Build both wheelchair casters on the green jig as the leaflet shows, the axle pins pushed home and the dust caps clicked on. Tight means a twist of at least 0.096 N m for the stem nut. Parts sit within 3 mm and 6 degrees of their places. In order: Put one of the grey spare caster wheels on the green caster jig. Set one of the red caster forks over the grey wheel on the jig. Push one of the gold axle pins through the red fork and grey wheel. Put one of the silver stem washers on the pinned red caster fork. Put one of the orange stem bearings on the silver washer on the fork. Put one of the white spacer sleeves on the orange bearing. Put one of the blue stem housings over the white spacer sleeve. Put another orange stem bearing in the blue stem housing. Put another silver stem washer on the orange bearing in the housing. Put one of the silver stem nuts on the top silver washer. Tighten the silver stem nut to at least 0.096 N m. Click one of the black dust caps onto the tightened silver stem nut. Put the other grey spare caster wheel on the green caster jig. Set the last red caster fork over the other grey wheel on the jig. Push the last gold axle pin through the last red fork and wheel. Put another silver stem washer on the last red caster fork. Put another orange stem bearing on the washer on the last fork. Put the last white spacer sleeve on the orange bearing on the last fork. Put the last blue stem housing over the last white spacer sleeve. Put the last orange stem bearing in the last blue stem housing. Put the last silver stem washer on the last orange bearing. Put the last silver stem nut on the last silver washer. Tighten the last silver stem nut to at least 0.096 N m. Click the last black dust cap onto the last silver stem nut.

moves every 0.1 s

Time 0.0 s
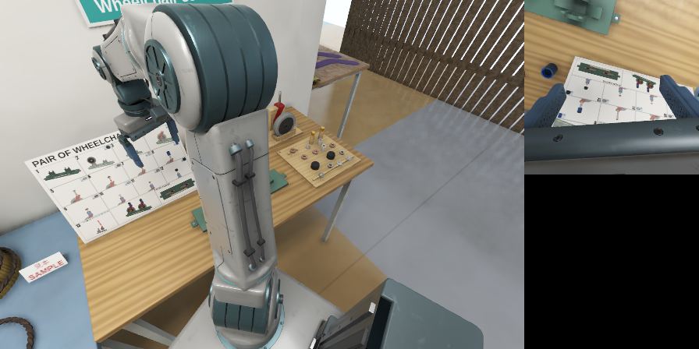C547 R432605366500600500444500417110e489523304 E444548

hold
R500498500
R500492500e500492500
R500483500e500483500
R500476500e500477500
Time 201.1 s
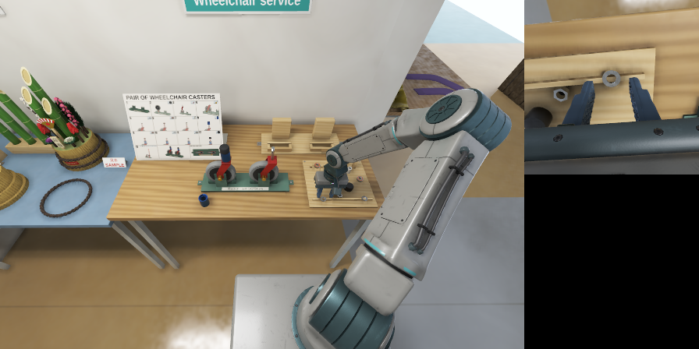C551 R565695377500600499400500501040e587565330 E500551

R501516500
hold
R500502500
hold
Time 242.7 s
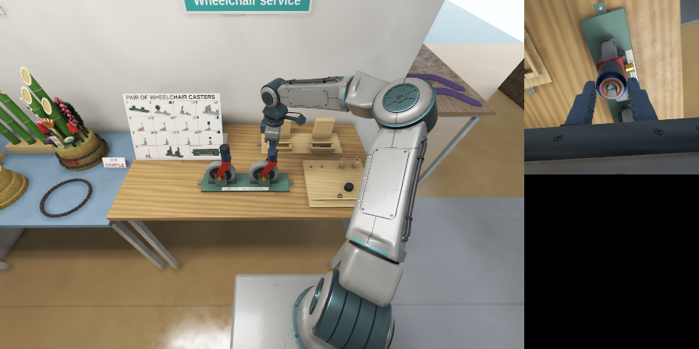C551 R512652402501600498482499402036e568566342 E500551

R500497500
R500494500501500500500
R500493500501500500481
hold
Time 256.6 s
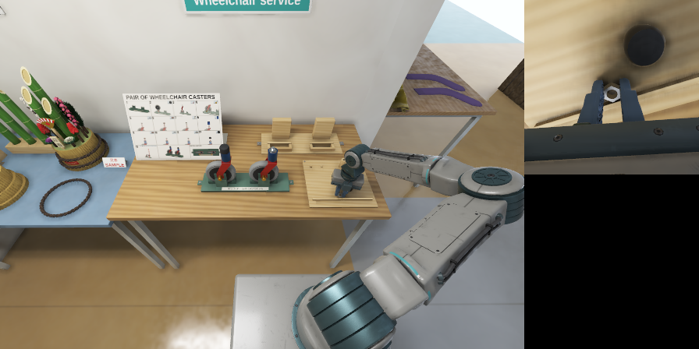C551 R583700383500600499596500474018e617598315 E500551

R500491500
R500480500
R497464501500498500500e499479493
R492452502500497500500e497474493
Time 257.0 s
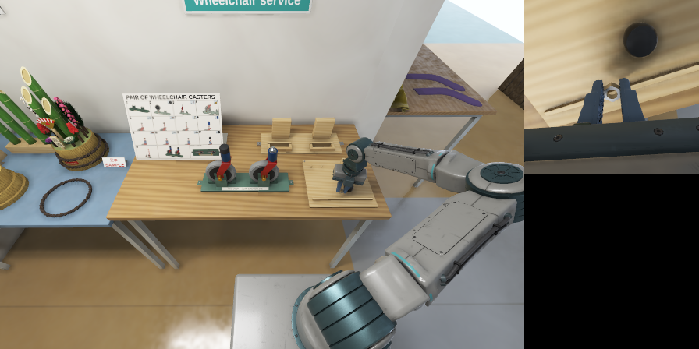C551 R582690383500600500597500475018e617593314 E500551

R485445504500494500500e493470496
R476445506500492500500e489471501
R464448509499487500500e484475509
R453451513499483500500e479478517
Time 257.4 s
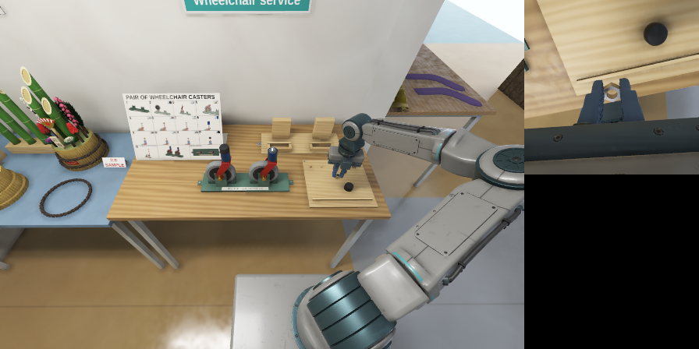C551 R571669386500600499599500489018e613582314 E500551

R444457516500480500500e474484526
R438464516500478500500e471489530
R435469517500477500500e468494533
R434471517500476500500e464496534
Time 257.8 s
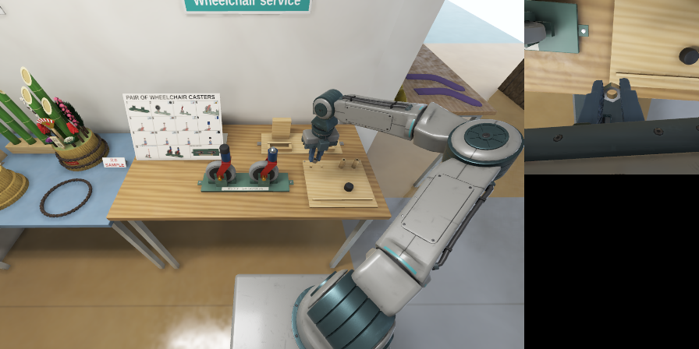C551 R547654393501600499598500519018e602577325 E500551

R434471518500476500500e461497534
R435471517500477500500e458497532
R438473516500478501500e457498530
R444475515500480501500e459499525
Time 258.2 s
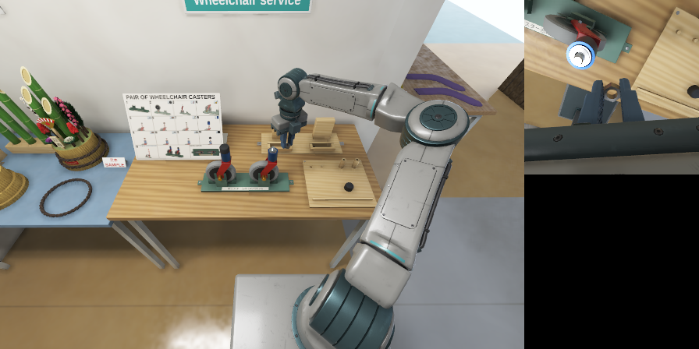C551 R521643400501600499587500550018e585576338 E500551

R459481511500485500500e468500518
R474488507500490500500
R488494503
R496498501
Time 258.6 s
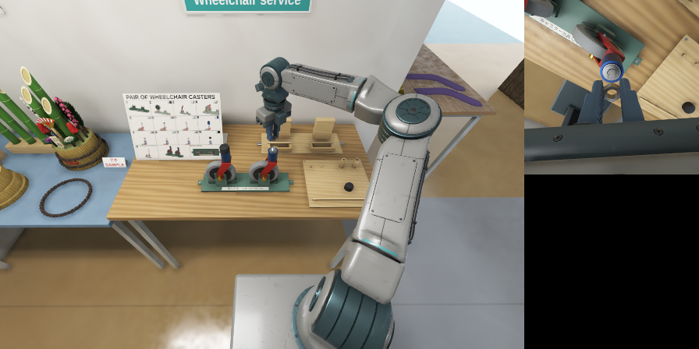C551 R511638403501600499580500560018e575576344 E500551

R500500500501500500500
hold
hold
R500505500
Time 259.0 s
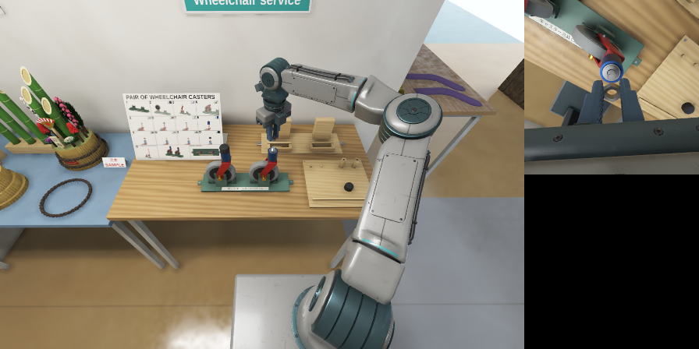C551 R511638403501600500580500560018e575575344 E500551

R500511500
R500518500
R500520500
R500518499
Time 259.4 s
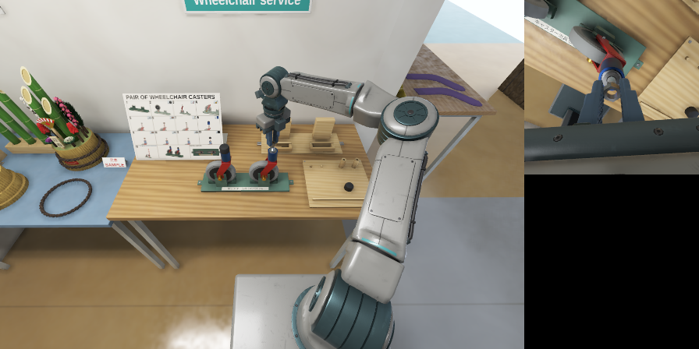C551 R511645403501600500580500560018e576578345 E500551

R500513499
R500510500
R500508500
R500505500
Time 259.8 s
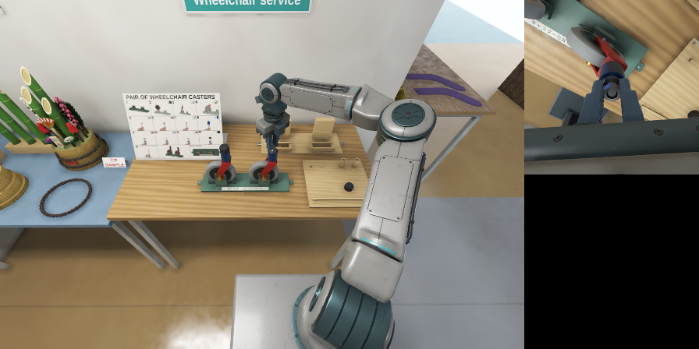C551 R511649403501600500580500560018e576579345 E500551

hold
hold
R501501500500513500500e500501501
R501501501500527500500
R502501501500543500500
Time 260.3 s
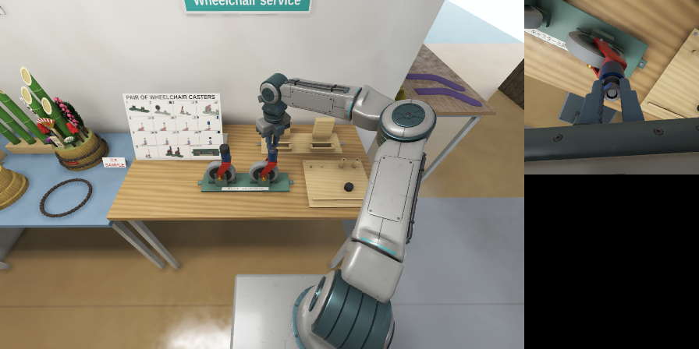C551 R512649403500600500589500546018e576579345 E500551

R503501501500554500500e495487496
R503501500500560500500
R503501500500560500500e495486495
R503501499500560500500
